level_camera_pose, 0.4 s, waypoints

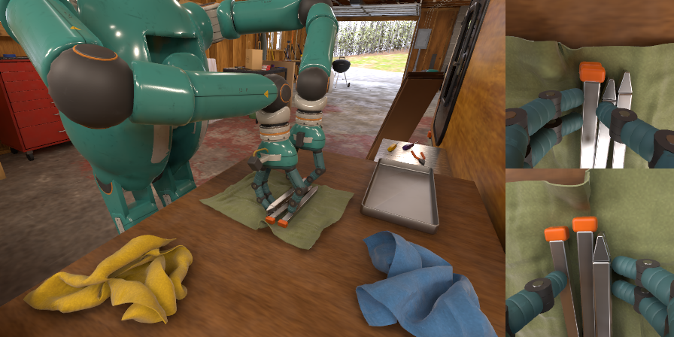R 70 313 509, 13 99 -9, -80 16 58, 38, tips 0 -28 145, 12 27 146, -12 27 146. L 135 306 616, 1 100 -1, 81 -1 -58, 10, tips 0 14 145, 12 -13 146, -12 -13 147. Base. Camera 1138, 1 41 91, 100 -3 0
R518578377513599491420516558038t500500500i500500500m500500500 L534576404501600499581499442010t500500500i500500500m500500500 B500500500

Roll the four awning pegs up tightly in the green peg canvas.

L534576404501600499581499442019t500506500i500495500m500495500
